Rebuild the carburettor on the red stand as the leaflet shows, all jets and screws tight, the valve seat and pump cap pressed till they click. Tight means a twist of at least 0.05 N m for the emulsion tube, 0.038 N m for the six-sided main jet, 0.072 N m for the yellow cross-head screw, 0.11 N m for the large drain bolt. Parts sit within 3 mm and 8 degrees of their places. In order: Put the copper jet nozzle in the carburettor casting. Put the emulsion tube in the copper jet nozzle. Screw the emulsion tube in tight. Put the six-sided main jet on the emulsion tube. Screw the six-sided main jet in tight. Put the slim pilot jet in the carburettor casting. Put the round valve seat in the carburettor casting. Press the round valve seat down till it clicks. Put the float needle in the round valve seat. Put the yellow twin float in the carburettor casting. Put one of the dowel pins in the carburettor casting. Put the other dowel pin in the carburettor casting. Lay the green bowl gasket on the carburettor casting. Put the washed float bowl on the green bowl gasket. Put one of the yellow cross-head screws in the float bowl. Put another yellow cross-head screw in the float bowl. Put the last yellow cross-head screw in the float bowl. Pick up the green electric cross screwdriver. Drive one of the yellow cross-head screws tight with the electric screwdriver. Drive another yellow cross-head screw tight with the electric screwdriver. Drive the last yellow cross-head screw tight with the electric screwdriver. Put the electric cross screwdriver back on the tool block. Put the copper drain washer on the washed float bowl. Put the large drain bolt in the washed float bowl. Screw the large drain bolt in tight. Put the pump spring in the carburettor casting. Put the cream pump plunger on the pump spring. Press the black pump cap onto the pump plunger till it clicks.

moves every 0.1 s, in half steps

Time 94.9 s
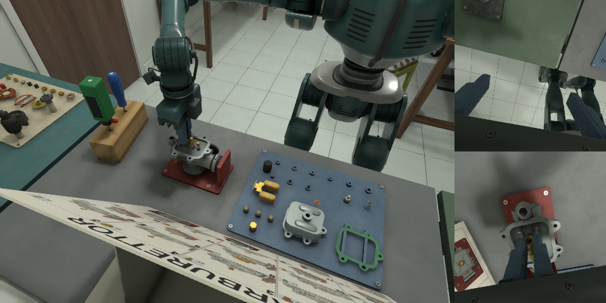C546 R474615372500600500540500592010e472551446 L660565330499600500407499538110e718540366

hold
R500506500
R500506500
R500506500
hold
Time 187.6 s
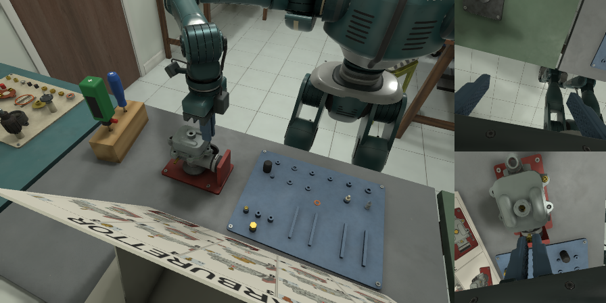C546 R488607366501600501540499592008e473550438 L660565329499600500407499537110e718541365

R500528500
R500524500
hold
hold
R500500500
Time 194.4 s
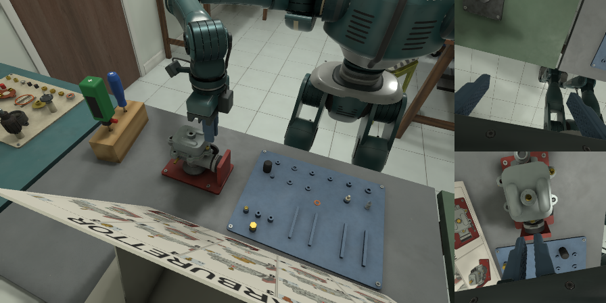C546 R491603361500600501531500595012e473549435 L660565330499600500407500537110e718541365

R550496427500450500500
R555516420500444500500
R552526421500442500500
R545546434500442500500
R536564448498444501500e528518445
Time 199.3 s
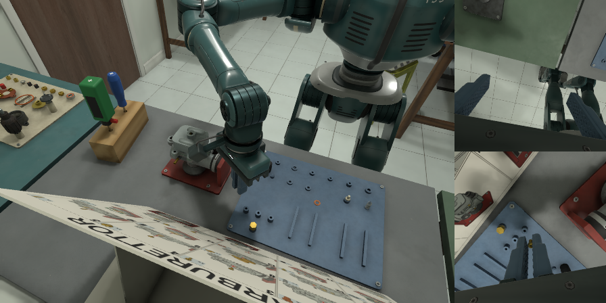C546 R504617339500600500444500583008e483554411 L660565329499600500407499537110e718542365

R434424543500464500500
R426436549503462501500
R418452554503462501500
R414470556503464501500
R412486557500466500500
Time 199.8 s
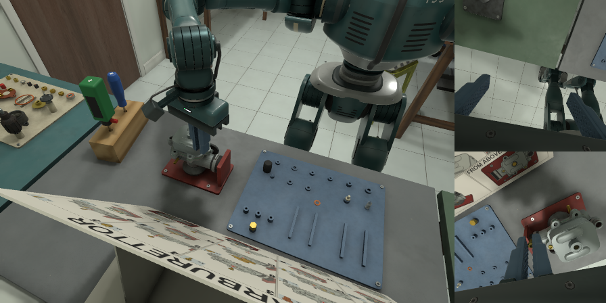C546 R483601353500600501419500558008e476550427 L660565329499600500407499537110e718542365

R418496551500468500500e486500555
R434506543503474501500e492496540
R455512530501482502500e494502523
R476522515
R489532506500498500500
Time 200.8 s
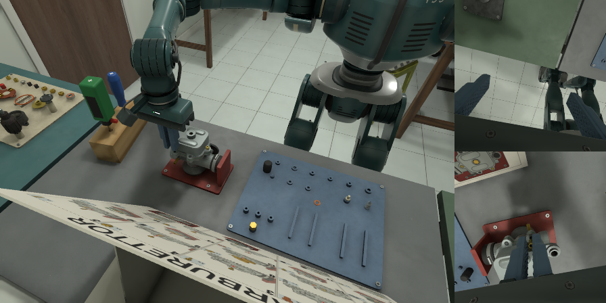C546 R467612363500600501409500541008e473554437 L660565329499600500407499537110e718542365

hold
hold
hold
R501500502
R502502504500498500500
R501504502
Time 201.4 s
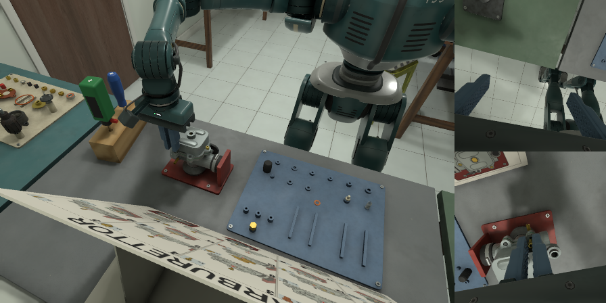C546 R467613363500600501408500540008e473554437 L660565329499600500407499537110e718542365

R500504500
R500504500
hold
hold
R500502500
hold
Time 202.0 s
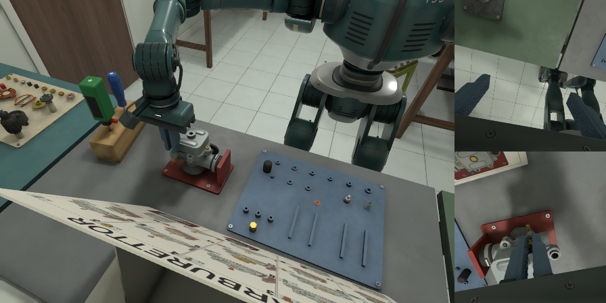C546 R467614363500600501408500540008e473554437 L660565329499600500407499537110e718542365

hold
R500502500
hold
hold
R500502500
hold
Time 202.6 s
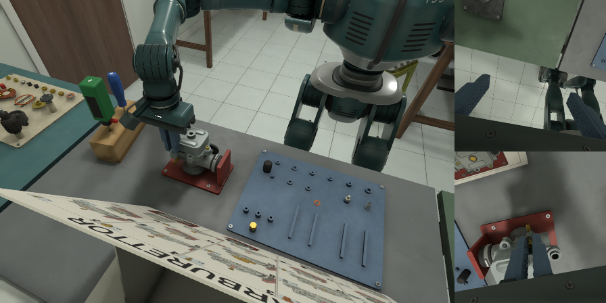C546 R467614363500600501408500540008e473554437 L660565329499600500407499537110e718542365

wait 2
R500502500
hold
R500502500
hold
R500502500
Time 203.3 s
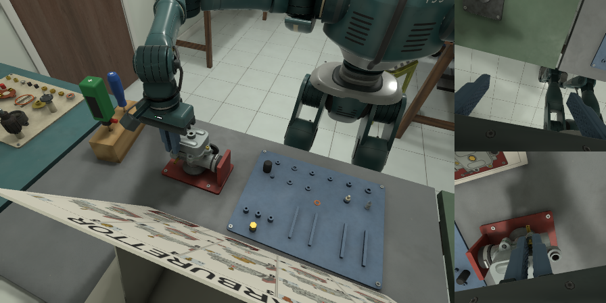C546 R467615363500600501408500540008e473555437 L660565329499600500407499537110e718542365

hold
R500502500
hold
hold
R500502500
hold
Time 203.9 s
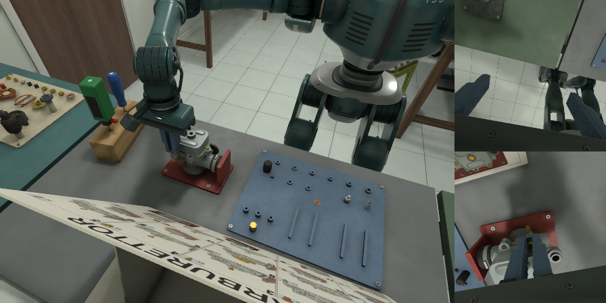C546 R467615363500600501408500540008e473555437 L660565329499600500407499537110e718542365

R500502500
hold
R500502500
hold
hold
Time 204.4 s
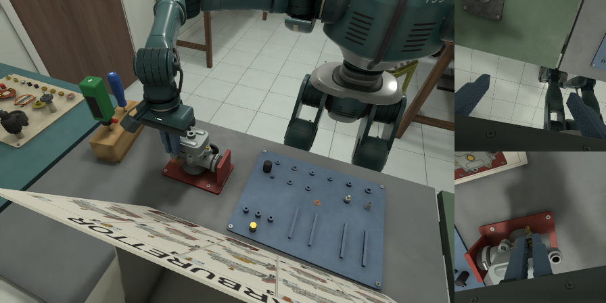C546 R467616363500600501408500540008e473555437 L660565329499600500407500537110e718542365

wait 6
R502500499500500500505
hold
hold
hold
hold
hold
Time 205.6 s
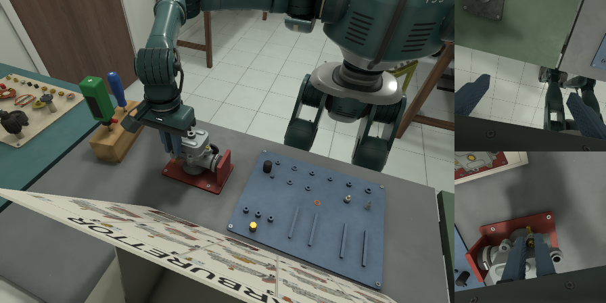C546 R467616363500600501408500540013e473555437 L660565329499600500407500537110e718542365

R498482501
R498460501500500500540
R493436504500506500540
R485420510501514502540
R466418522500534500538
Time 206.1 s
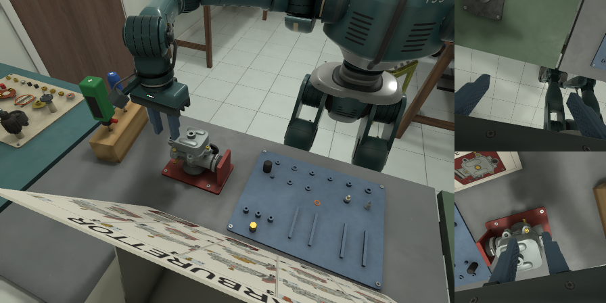C546 R465600365499600501412499547038e473551438 L660565329499600500407499537110e718542365

R447426532500552500500
R436432538500562500500
R435434540500564500500
R433440541500562500500
R429446541500562500500
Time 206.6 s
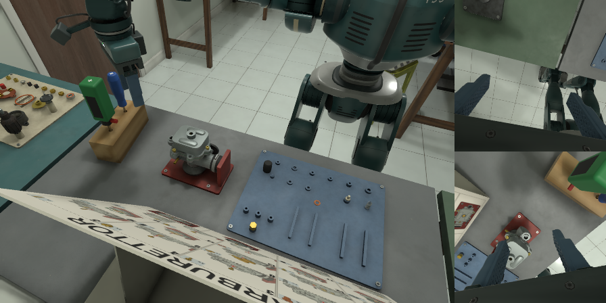C546 R447583375500600500452500588063e473547442 L660565329499600500407499537110e718542365

R425460543500562500500
R423474547500562500500
R420486550500562500500
R421494548501558502500
R433502539501550502500
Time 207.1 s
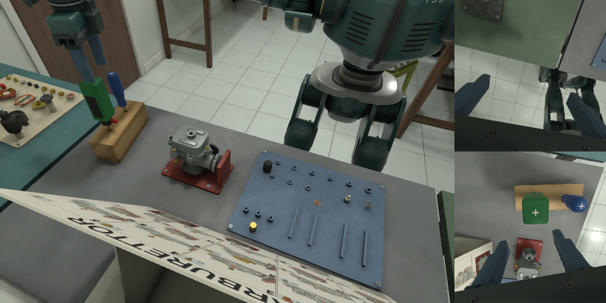C546 R426577388501600500508500600063e473544442 L660565330499600500407499537110e718542365

R448508529499540503500
R469514518501522502500
R486518507
R496512500
R500504500498500501500
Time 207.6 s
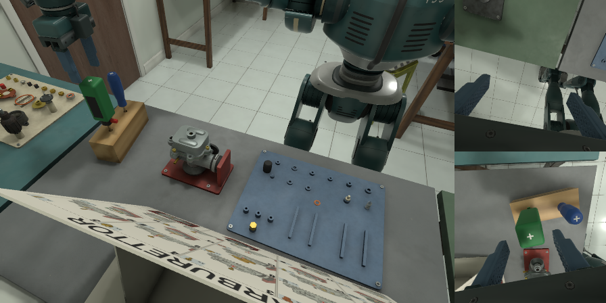C546 R420580391500600501522499598063e473545440 L660565329499600500407499537110e718542365

hold
R500500500500500500500
hold
hold
R502512499503500501500
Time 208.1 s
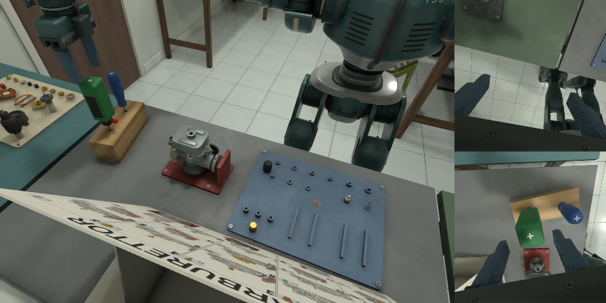C546 R420581391500600500522500597063e473545440 L660565329499600500407499537110e718542365

R502526499e499502507
R502546499
R500558500
R500564500
R500564500
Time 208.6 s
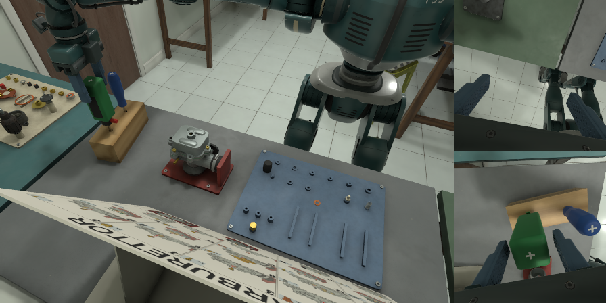C546 R421595391499600502522499597063e472549443 L660565329499600500407500537110e718542365

R500554500500500500500
R500540500
R498528501
R499518503
R500510500
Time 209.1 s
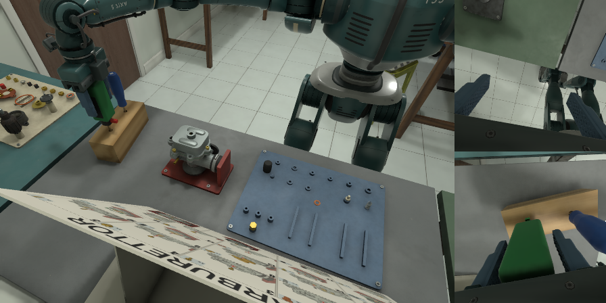C546 R420604391499600502522498597063e472553445 L660565329499600500407500537110e718542365

hold
hold
R500498500500500500460
R500500500500500500460
R500500500500500500460
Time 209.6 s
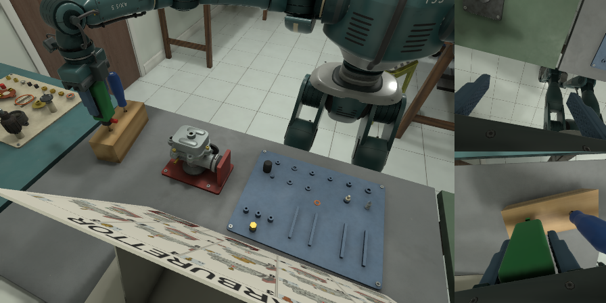C546 R420604391499600502522499597045e472553445 L660565329499600500407499537110e718542365

R500500500500500500460
R500500500500500500460
R500500500500500500490
R500500500500500500490
R500500500500500500490
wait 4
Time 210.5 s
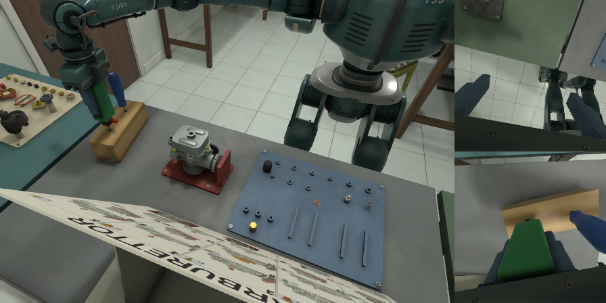C546 R420604391499600502522499597042e472553445 L660565329499600500407499537110e718542365

R500480500
R500456500
R502426499
R506406499
R524404494500502500500
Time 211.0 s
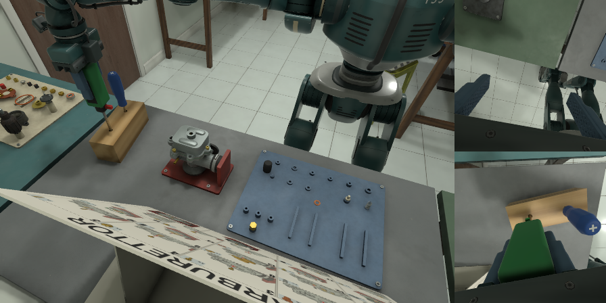C546 R421590391499600502522498597042e473548443 L660565329499600500407500537110e718542365

R547418491500504500500
R571438488500508500500
R587452486500510500500
R597458483499510498500
R599460483499510498500
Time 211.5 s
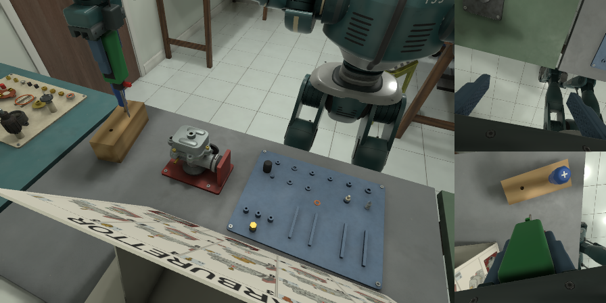C546 R440574387499600501529499596042e473545449 L660565329499600500407500537110e718542365

R599466483499510498500e502490512
R602474483499510498500e502490508
R602484483499510498500e501494502
R596492484499508498500e500498496
R579502486501506497500e500498496
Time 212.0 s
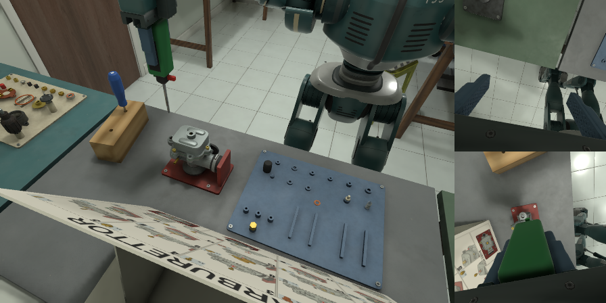C546 R467568383499600501538500593042e473543451 L660565329499600500407500537110e718542365

R558512490501506497500e501496497
R532518492e499506503
R513520495e499506503
R504512498499500498500e499504503
hold
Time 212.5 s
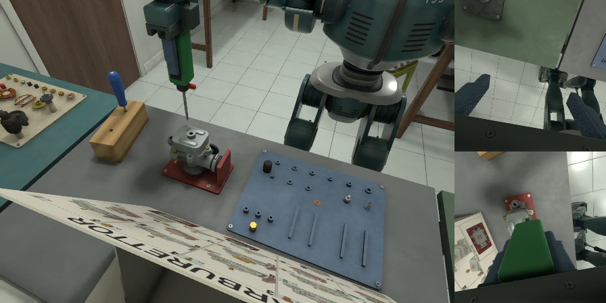C546 R475572382500600501540499592042e473544451 L660565329499600500407500537110e718542365

hold
hold
R500510500
R503520501
R503524501
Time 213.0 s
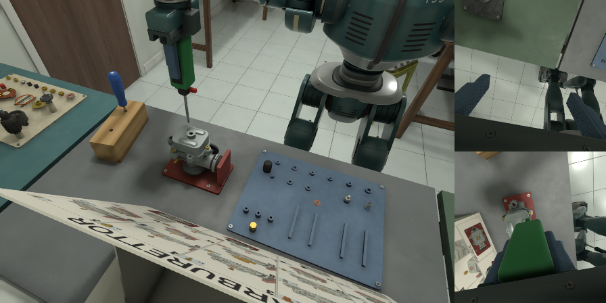C546 R475575382500600501540499592042e472545451 L660565329499600500407500537110e718542365

R503522501
R503518501
R500512500
R500506500
hold
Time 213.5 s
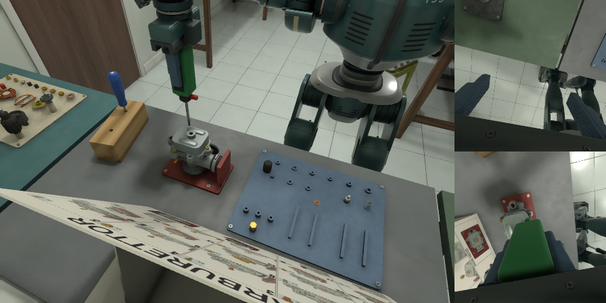C546 R476579382500600501540499592042e472546453 L660565329499600500407500537110e718542365

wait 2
R500498500
R500502500
R500504500
R500506500
R500506500500500500500
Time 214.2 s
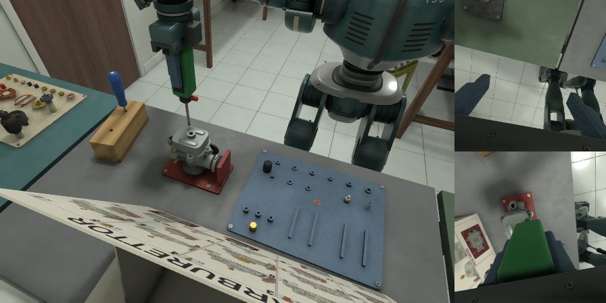C546 R476579382500600500540500592042e472547453 L660565329499600500407499537110e718542365

hold
hold
hold
hold
hold
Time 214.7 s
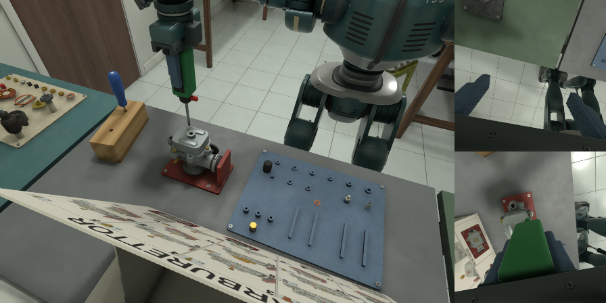C546 R476580382500600500540500592042e472547453 L660565330499600500407499537110e718542365

hold
hold
hold
R500506500
R500508500
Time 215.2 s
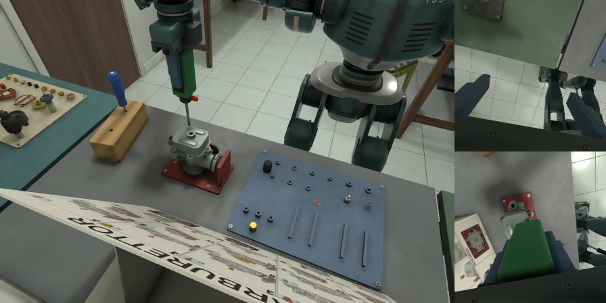C546 R476580382500600500540500592042e472547453 L660565330499600500407499537110e718542365

hold
hold
R498510501
hold
hold
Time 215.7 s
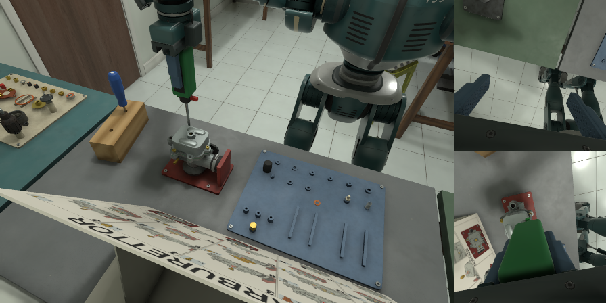C546 R476580382500600500540500592042e472547453 L660565330499600500407499537110e718542365

hold
hold
hold
hold
hold
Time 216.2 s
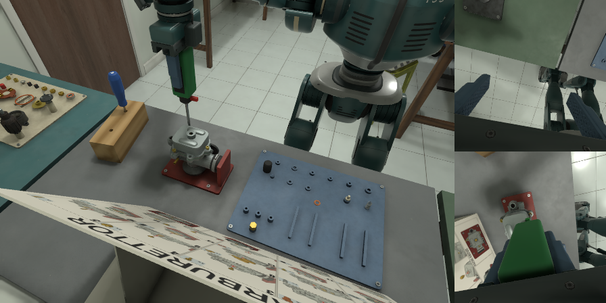C546 R476580382500600500540500592042e472547453 L660565330499600500407499537110e718542365

hold
hold
R500510500
hold
hold
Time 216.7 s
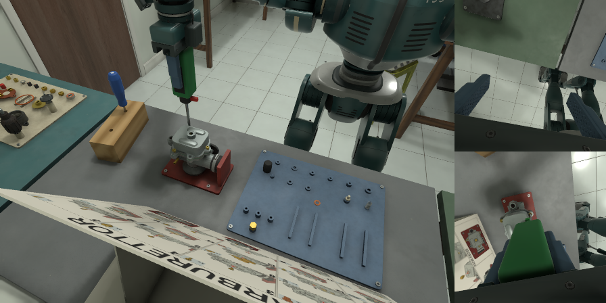C546 R476580382500600500540500592042e472547453 L660565330499600500407499537110e718542365

hold
hold
hold
hold
hold
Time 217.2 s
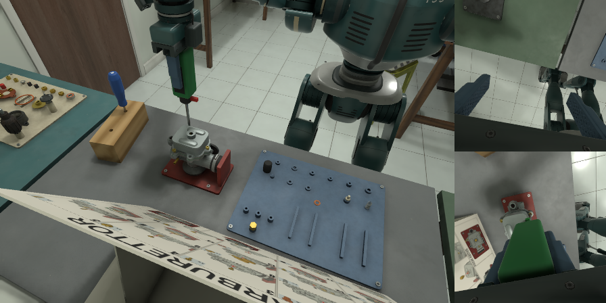C546 R476580382500600500540500592042e472547453 L660565330499600500407499537110e718542365

hold
hold
R500510500
hold
hold
